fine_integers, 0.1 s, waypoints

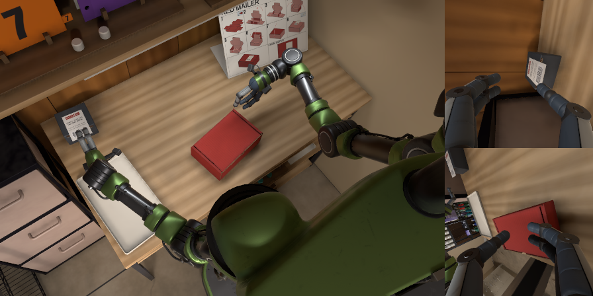R 606 -72 992, -8 61 -79, 11 -78 -62, 29, tips 0 -24 146, 12 23 147, -12 23 147. L 657 486 983, 96 12 -25, -24 -3 -97, 59, tips 0 39 146, 12 -38 146, -12 -38 147. Base. Camera 20 337 2094, 36 -23 -90, -38 -92 8
60606,-7185,99180,-24703,-1771,552,2909,0,-2359,14552,1151,2253,14674,-1152,2268,14669,65742,48628,98324,-14557,12847,-9950,5936,0,3868,14563,1152,-3777,14650,-1151,-3778,14668,0,0,0

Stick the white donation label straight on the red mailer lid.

60692,-6872,99165,-24807,-1792,578,2958,0,-2354,14485,1152,2340,14702,-1151,2297,14675,65826,48933,98132,-14644,12848,-9984,5948,0,3984,14527,1152,-3743,14671,-1151,-3813,14671,11,44,2
